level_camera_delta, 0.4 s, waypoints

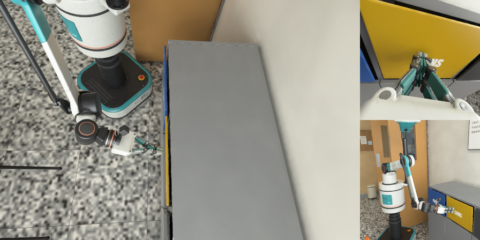R -6 744 179, 95 29 -16, -16 0 -99, 0. Camera 1531, 10 92 38, 99 -11 0

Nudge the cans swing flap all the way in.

R425500495504499530556
